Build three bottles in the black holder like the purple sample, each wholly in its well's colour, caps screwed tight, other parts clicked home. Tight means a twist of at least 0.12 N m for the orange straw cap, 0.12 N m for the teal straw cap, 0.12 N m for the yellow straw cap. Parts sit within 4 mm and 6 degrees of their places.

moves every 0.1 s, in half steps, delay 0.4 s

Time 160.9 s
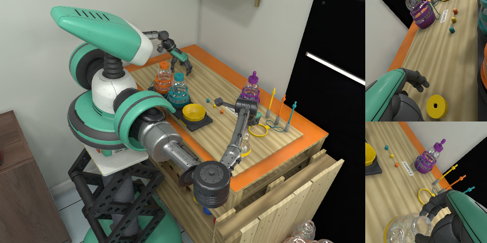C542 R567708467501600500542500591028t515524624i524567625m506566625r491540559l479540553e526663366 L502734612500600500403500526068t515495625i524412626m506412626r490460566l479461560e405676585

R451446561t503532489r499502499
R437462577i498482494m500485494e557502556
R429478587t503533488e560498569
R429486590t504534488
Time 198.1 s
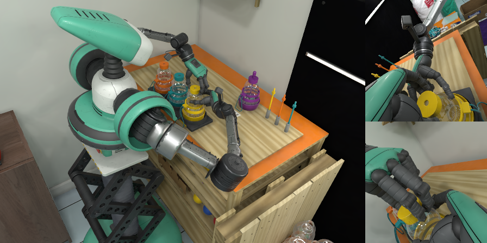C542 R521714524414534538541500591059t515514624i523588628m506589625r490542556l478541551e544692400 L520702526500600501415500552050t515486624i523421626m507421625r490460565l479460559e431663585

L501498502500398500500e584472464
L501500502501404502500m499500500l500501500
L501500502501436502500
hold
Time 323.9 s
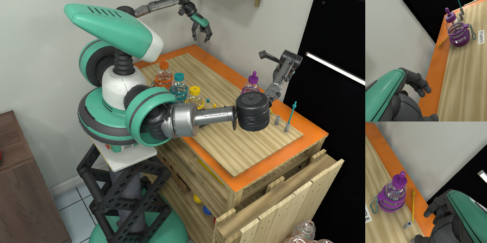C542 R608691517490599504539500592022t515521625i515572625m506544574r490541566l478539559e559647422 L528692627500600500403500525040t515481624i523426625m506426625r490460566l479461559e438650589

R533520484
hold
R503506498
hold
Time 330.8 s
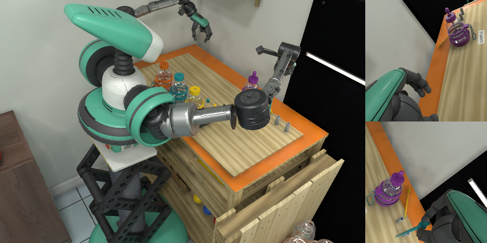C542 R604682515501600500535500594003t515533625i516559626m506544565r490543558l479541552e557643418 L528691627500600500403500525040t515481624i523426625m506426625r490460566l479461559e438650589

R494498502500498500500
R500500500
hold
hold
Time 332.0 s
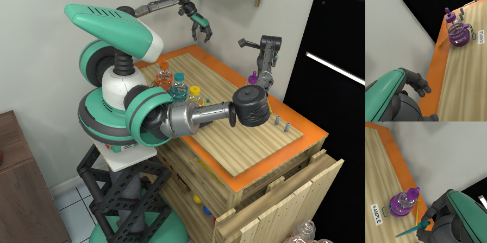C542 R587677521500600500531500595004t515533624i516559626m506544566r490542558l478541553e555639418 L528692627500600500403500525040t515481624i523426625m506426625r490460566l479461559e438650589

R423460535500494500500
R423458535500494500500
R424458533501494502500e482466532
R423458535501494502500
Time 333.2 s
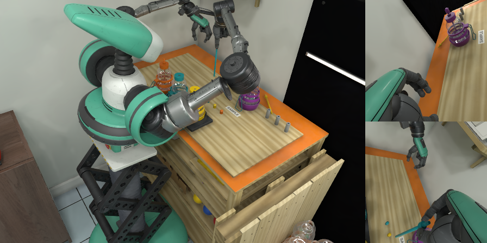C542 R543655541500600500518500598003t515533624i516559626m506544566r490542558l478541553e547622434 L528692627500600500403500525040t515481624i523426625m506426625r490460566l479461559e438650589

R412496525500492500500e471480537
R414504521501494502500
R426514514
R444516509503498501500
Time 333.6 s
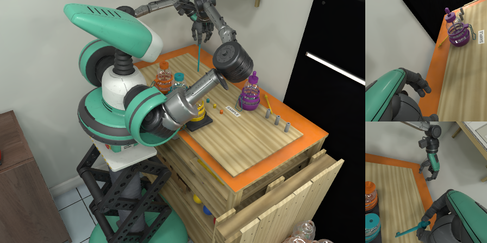C542 R525652546500600500513500599003t515533624i516559626m506544566r490542558l478541553e542617441 L528691627500600500403500525040t515481624i523426625m506426625r490460566l479461559e438650589

R465518505503498501500
R481516503
R491510501
hold
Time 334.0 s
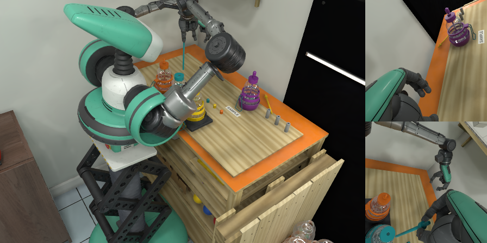C542 R507653551500600500509500600003t515533624i516559626m506544566r490542558l478541553e537614448 L528692627500600500403500525040t515481624i523426625m506426625r490460566l479461559e438650589

hold
hold
R502504499
R503510498
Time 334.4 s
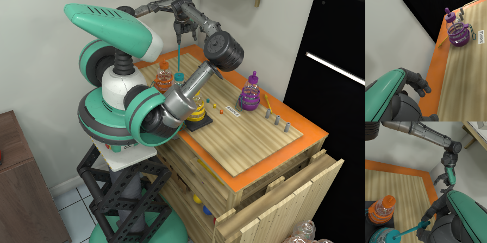C542 R503656552500600501508499600003t515533624i516559626m506544566r490542558l478541553e536613449 L528692627500600500403500525040t515481624i523426625m506426625r490460566l479461559e438650589

R503516498502500499500
R502516499
R499512498
R499508498
hold
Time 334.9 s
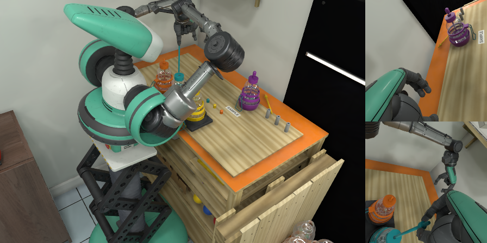C542 R503657552500600501508499600003t515533624i516559626m506544566r490542558l478541553e536614449 L528692627500600500403500525040t515481624i523426625m506426625r490460566l479461559e438650589

hold
hold
R500502500
R500506500e496496500
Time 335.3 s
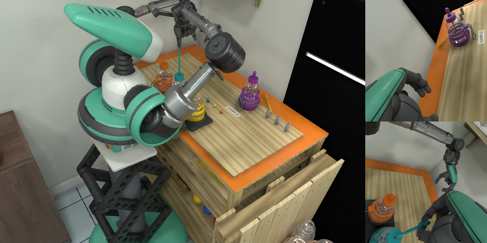C542 R503660552500600502508498600003t515533624i516559626m506544566r490542558l478541553e537614449 L528692627500600500403500525040t515481624i523426625m506426625r490460566l479461559e438650589

R500510500
R500510500
R500510500
R500510500
R500510500
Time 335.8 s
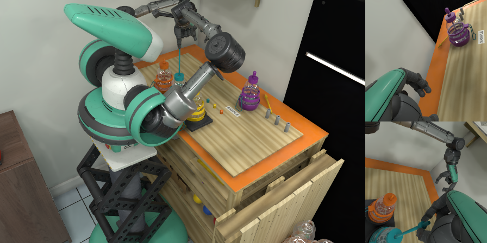C542 R503661552500600502508498600003t515533624i516559626m506544566r490542558l478541553e537614449 L528692627500600500403500525040t515481624i523426625m506426625r490460566l479461559e438650589

R499510498
hold
hold
R500500500
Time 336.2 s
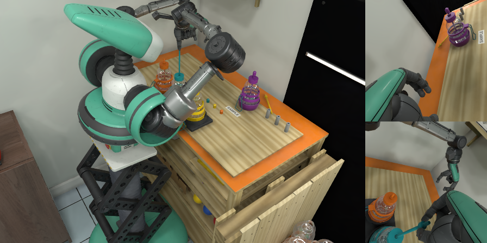C542 R503663552500600502508498600003t515533624i516559626m506544566r490542558l478541553e537614449 L528692627500600500403500525040t515481624i523426625m506426625r490460566l479461559e438650589

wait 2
R500516500
R500536500
R500556500
R500566500e503506508
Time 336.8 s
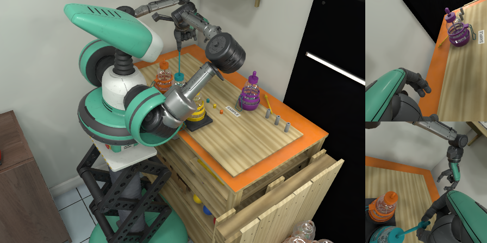C542 R503664552500600502508498600003t515533624i516559626m506544566r490542558l478541553e537614449 L528692627500600500403500525040t515481624i523426625m506426625r490460566l479461559e438650589

R499572498e500506512
R499572498e501508513
R499572498e502510515
R500570500e502510518
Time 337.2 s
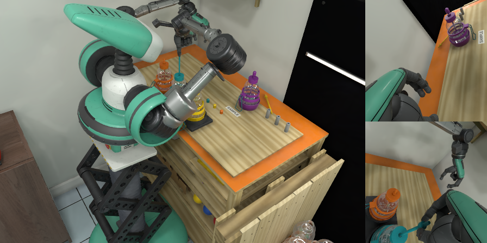C542 R503670552500600502508498600003t515533624i516559626m506544566r490542558l478541553e538616450 L528691627500600500403500525040t515481624i523426625m506426625r490460566l479461559e438650589

R500560500e501510516
R500546500e500508514
R499532498
R500520500
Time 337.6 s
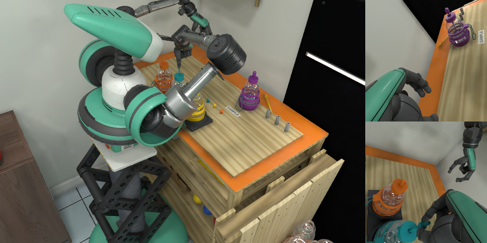C542 R503687552500600502508498600003t515533624i516559626m506544566r490542559l478541553e539617452 L528692627500600500403500525040t515481624i523426625m506426625r490460566l479461559e438650589

hold
R500502500
hold
hold
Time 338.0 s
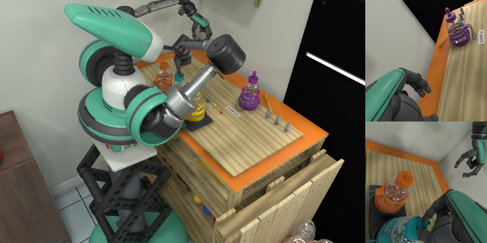C542 R503696552500600502508498600003t515533624i516559626m506544566r490542559l478541553e539619455 L528691627500600500403500525040t515481624i523426625m506426625r490460566l479461559e438650589

R500502500t500503499i500497499
R500504500t499500500i500499500
Rt500499500i500501500
Rt500498500i500502500
Rt501498500i500502500
Rt501497500i500503500
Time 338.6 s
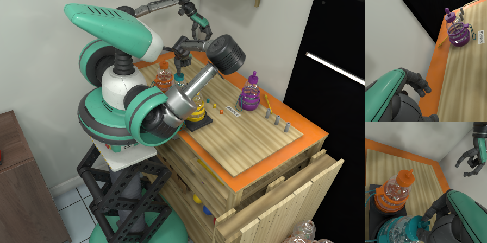C542 R503697552500600502508498600004t515533624i516560626m506544566r490542559l478541553e539619456 L528692627500600500403500525040t515481624i523426625m506426625r490460566l479461559e438650589

Rt500491500i499508500m500500502r500500502l500500502
R499498498t500489500m500501504r500498503
R499484498t499490500m500501504r500498504
R502466499t500497500i500502500m500501503r500498503l500500502
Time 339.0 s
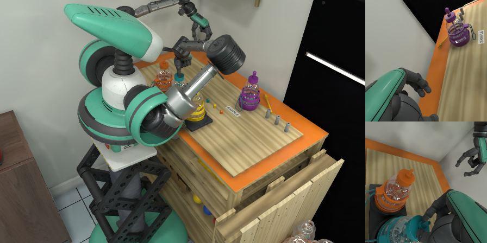C542 R503697552500600502508498600007t515531624i516562626m506544566r490542559l478541553e539620456 L528692627500600500403500525040t515481624i523426625m506426625r490460566l479461559e438650589

R506446498t500502500m500500502r500500502
R516440495498504501500m500500502r500500502l500500502e503488475
R553464486499516506500m500500502e513496464
R589498477497528511500t500501500r500500502l500500501e525508454
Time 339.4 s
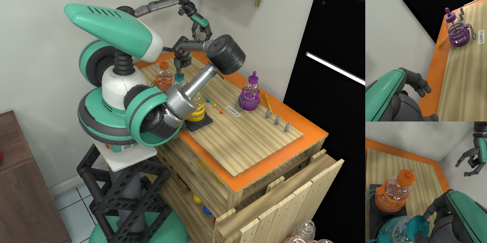C542 R503696552500600502508498600021t515521624i515569626m506545569r490540562l478541555e539619456 L528692627500600500403500525040t515481624i523426625m506426625r490460566l479461559e438650589

R610526469498536515500m500500501e534520448
R613534469500538514500m500499501r500501501l501498502e531522452
R611536470501538513500e531526455
R608538470501536513500m500499501l501499501e527526457
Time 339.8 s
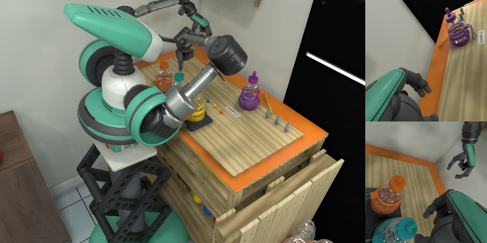C542 R507687551499600502512498599020t515522624i515570626m506545572r490539564l478541557e540618450 L528691627500600500403500525040t515481624i523426625m506426625r490460566l479461559e438650589

R607538468501536513500m500500501e524526459
R608536470501536513500e522528463
R610536469503536512500e520528464
R610538469506536513500e521534466
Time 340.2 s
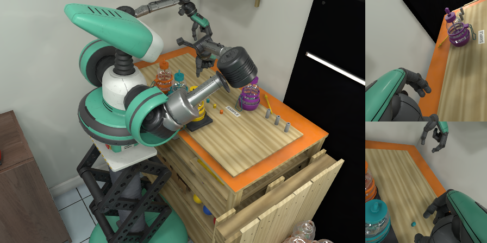C542 R529693545489599503537501593019t515523624i515570626m506544573r490540566l479539559e547622440 L529692627500600500403500525040t515481624i523426625m506426625r490460566l479461559e438650589

R608536470506536513500e526548462
R607536468506538513500
R607536468507538512500e521552470
R608538470508536509500e518552472
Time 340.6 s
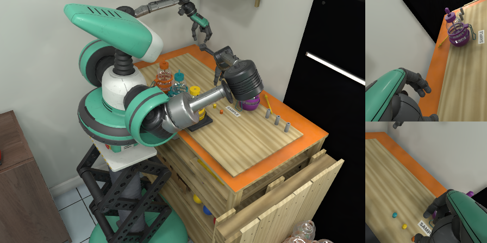C542 R551701538480598508559505581019t515523624i515570626m506544574r490540566l479539559e551628432 L528692627500600500403500525040t515481624i523426625m506426625r490460566l479461559e438650589

R610538476508536509500
R609538486509536511500
R609538500511538510500
R604538515511538510500
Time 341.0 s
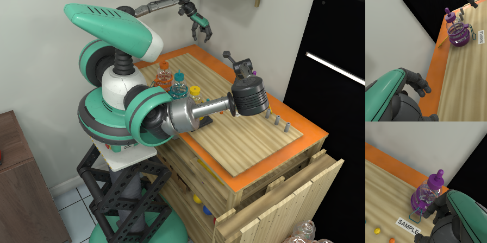C542 R570707533475595517575508566019t515523624i515570626m506544574r490540566l479539559e556638426 L528691627500600500403500525040t515481624i523426625m506426625r490460566l479461559e438650589

R594534540511538507500e506532570
R581532565513536506500e499530593
R566530586513536506500
R556534592513536506500
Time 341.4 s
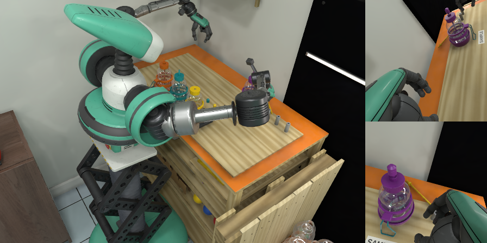C542 R595716529474591531590511542019t515523624i515570626m506544574r490540566l479539559e559647425 L528691627500600500403500525040t515481624i523426625m506426625r490460566l479461559e438650589

R541542583509526504500
R528552563506516501500
R515548535
R504538514
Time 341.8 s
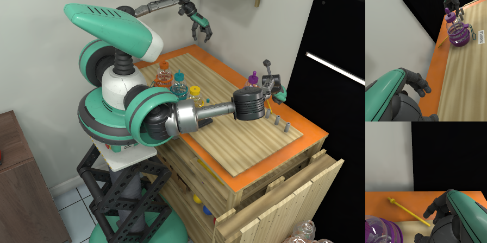C542 R613723540478587545597514520019t515523624i515570626m506544574r490540566l479539559e559655442 L528691627500600500403500525040t515481624i523426625m506426625r490460566l479461559e438650589

R498520504
hold
hold
R499498503
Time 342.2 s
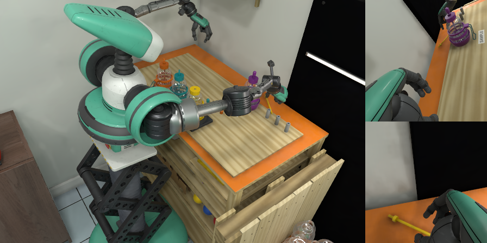C542 R619731553482584551598516508019t515523624i515570626m506544574r490540566l479539559e554668460 L528692627500600500403500525040t515481624i523426625m506426625r490460566l479461559e438650589

hold
hold
R500510500502500499500t500505500i500494499
R499522503504502500500
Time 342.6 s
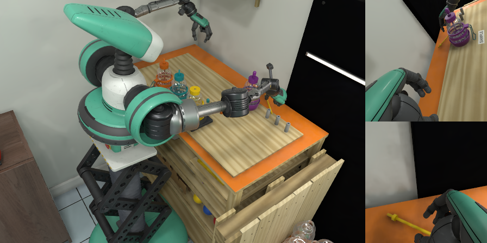C542 R620735553483584551599515507019t515523624i515570626m506544574r490540566l479539559e553670461 L528691627500600500403500525040t515481624i523426625m506426625r490460566l479461559e438650589

R499534506504502500500t500504500i500495500
R499536506504502500500i500498500
R499534503t500505499i501495499m500500498r500500498l500500498
R499526503503500501500t499500500i500499500m500500501r500500501l500500501
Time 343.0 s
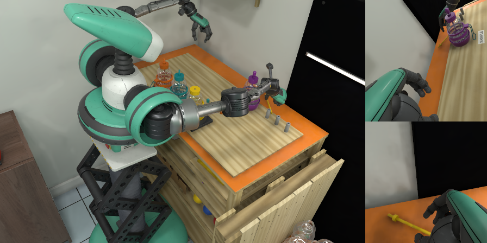C542 R620735554483584551599515507019t515523624i515570626m506544574r490540566l479539559e553670461 L528692627500600500403500525040t515481624i523426625m506426625r490460566l479461559e438650589

R499518503t500504499i500496499m500500499r500500499l500500499
R500512500t499499501i499502501m500500501r500500501l500500501
R500506500
hold
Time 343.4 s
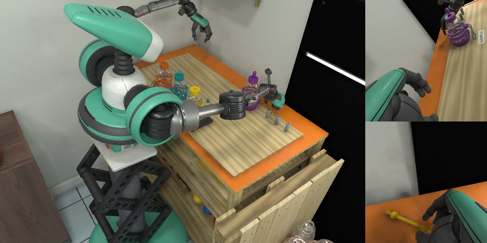C542 R619743555484583554599514507010t516529624i516563625m506544573r490540565l479539559e551675463 L528692627500600500403500525040t515481624i523426625m506426625r490460566l479461559e438650589

Ri500501500
hold
hold
Rt501507500i501494500
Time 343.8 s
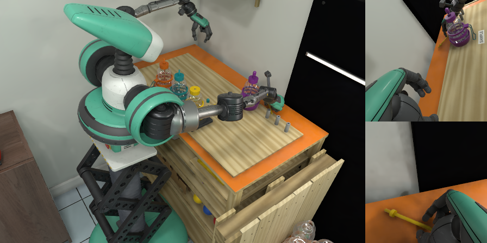C542 R620745555484583554599515507008t515530624i515563625m507544574r490540566l479539559e550678465 L528692627500600500403500525040t515481624i523426625m506426625r490460566l479461559e438650589

hold
Rt500507500i500494500
Rt500506500i501494500
Rt500506500i501494500
Rt500504499
Rt500506497i500494497m500500499r500500499l500500499
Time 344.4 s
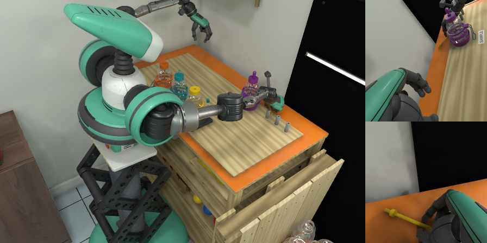C542 R619746555484583554599515507003t515534625i516560626m507544574r490540566l479539559e550678465 L528692627500600500403500525040t515481624i523426625m506426625r490460566l479461559e438650589

Rt500507497i501493497m500500497r500500497l501500497
hold
Rm500500497r500500497l501500497
Rt502506498m500500497r500500497
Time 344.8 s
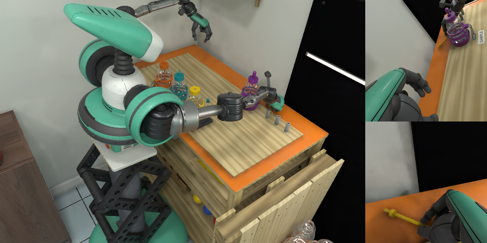C542 R620745555484583554599515507000t515538626i516556627m507544574r490540566l479539559e550678465 L528691627500600500403500525040t515481624i523426625m506426625r490460566l479461559e438650589

hold
Rm500500497r500501498l500501499
R500498500
R500492500
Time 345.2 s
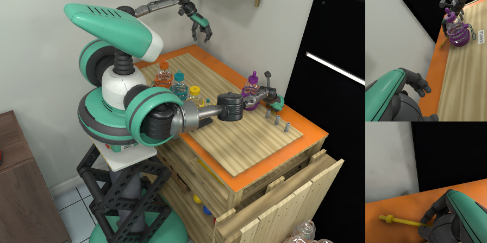C542 R619746555484583554599515507000t514538624i516556626m507544571r490540563l479539556e550678465 L528692627500600500403500525040t515481624i523426625m506426625r490460566l479461559e438650589

R500486500m500500499r499501499l500501499
R499478498
R499472498
R501460494e514464484
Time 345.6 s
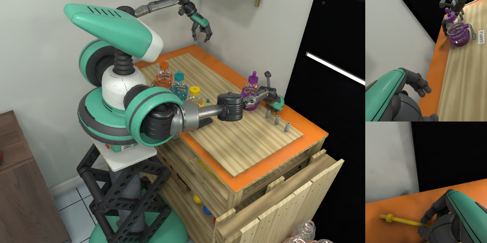C542 R619746555484583554599515507000t515538624i516556626m507544567r490541560l479540554e550678465 L528692627500600500403500525040t515481624i523426625m506426625r490460566l479461559e438650589

R502454492
R502450492
R500456493
R501462494
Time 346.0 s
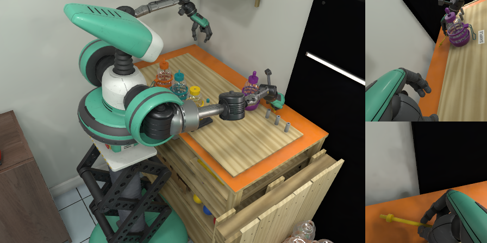C542 R619743555484582554599515507000t515538624i517556626m507544567r490541560l478541554e551675463 L528692627500600500403500525040t515481624i523426625m506426625r490460566l479461559e438650589

R501472494
R501484497
hold
hold
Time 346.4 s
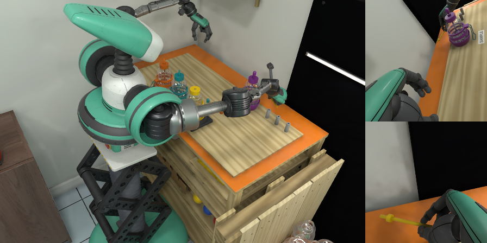C542 R620733554484583554599514507000t515538624i517556626m507544566r490541560l478541554e554668459 L528692627500600500403500525040t515481624i523426625m506426625r490460566l479461559e438650589

hold
R503494489500498500500
R507490474502494499500
R516482457501490497500
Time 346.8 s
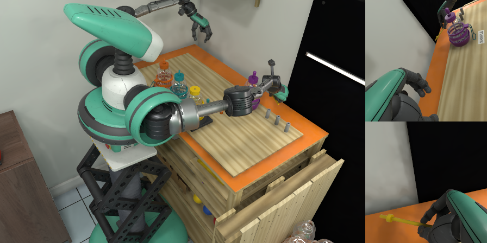C542 R620729553484583554599515507000t515538624i517556626m507544566r490541560l478541554e555666458 L528692627500600500403500525040t515481624i523426625m506426625r490460566l479461559e438650589

R517478444501488497500
R521472428502484499500e521484428
R519470417503478498500
R506476409503472498500
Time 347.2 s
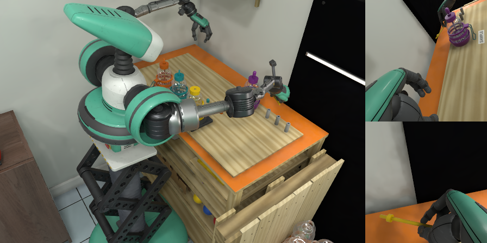C542 R621728550483582554599514510000t515538624i517556626m507544566r490541560l478541554e556665455 L528692627500600500403500525040t515481624i523426625m506426625r490460566l479461559e438650589

R488484406502466496500
R472494407504462495500
R462498410505460497500
R457502413505458497500
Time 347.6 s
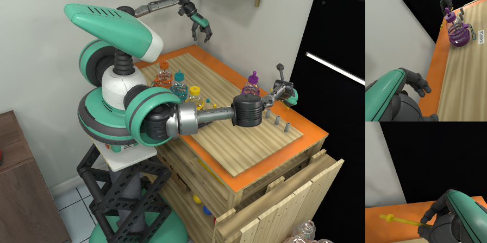C542 R625722535478582553597512522000t515538624i517556626m507544566r490541560l478541554e560662441 L528692627500600500403500525040t515481624i523426625m506426625r490460566l479461559e438650589

R453506418505456497500e482522419
R448514429505456497500e484520437
R443520444506454498500e485522453
R438526454506454498500
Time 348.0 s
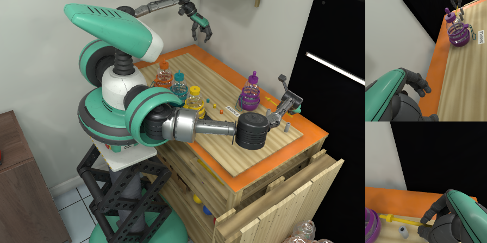C542 R618721517467582547588509546000t515538624i517556626m507544566r490541560l478541554e561665420 L528691627500600500403500525040t515481624i523426625m506426625r490460566l479461559e438650589

R438530461507454500500
R440538465507456500500
R445546466506460501500
R462554477503472501500
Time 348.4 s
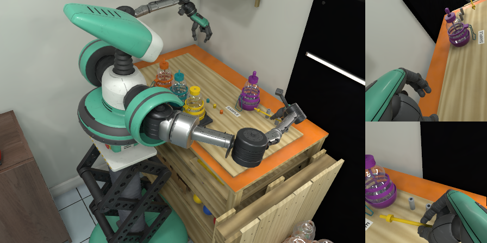C542 R607724503456581539570504571000t515538624i517556626m507544566r490541560l478541554e557669406 L528692627500600500403500525040t515481624i523426625m506426625r490460566l479461559e438650589

R481554488503484501500
R492544498
R497530499
R498516501
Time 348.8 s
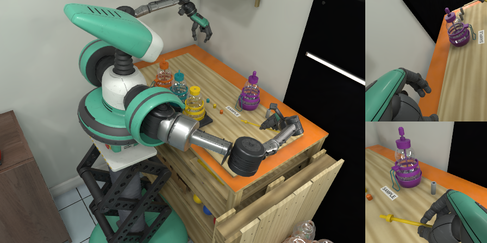C542 R595732495447580528547501588000t515538624i517556626m507544566r490541560l478541554e555675401 L528691627500600500403500525040t515481624i523426625m506426625r490460566l479461559e438650589

hold
hold
hold
R501508497
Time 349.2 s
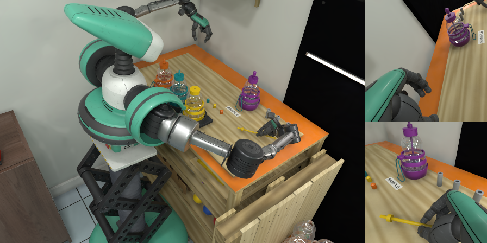C542 R594740495445579527543500590000t515538624i517556626m507544566r490541560l478541554e555679403 L528692627500600500403500525040t515481624i523426625m506426625r490460566l479461559e438650589

R501514497
R500516500e500500504
R500512500
R500508500
R498508501
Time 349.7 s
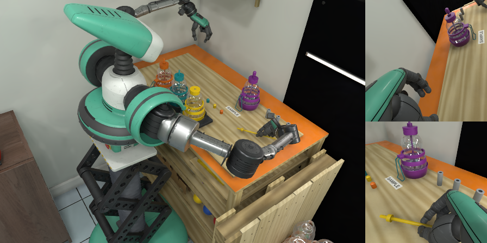C542 R594741494445579527543500590000t515538624i517556626m507544566r490541560l478541554e555679403 L528691627500600500403500525040t515481624i523426625m506426625r490460566l479461559e438650589

hold
hold
Rt501505499i500495498
Rt500501500i500498500
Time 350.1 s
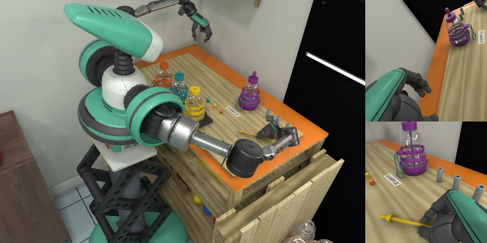C542 R594744494445579527543500590000t515538624i517556626m507544566r490541560l478541554e555680404 L528691627500600500403500525040t515481624i523426625m506426625r490460566l479461559e438650589

R500500500t500499500i500501500
Rt500498500i500501500
Rt500498500i500502500
Rt500497500i500502500
